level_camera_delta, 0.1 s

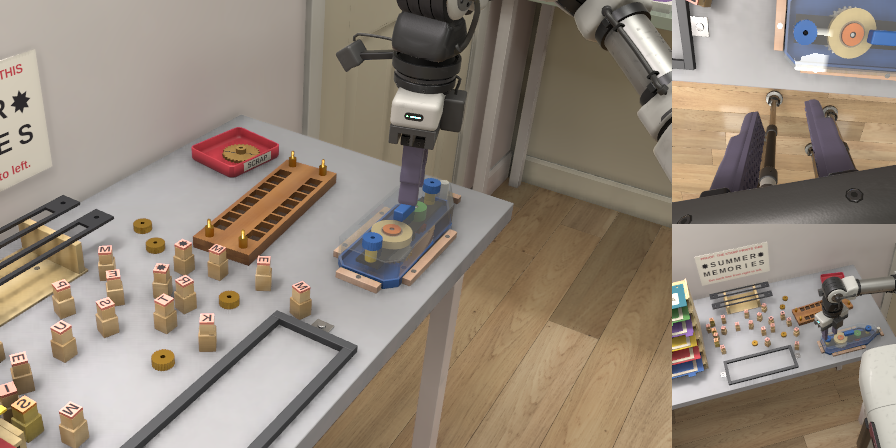R 107 449 806, 0 100 0, 24 0 97, 33. Camera 602, 3 53 85, 100 -5 0

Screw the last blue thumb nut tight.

R524488472500500500500
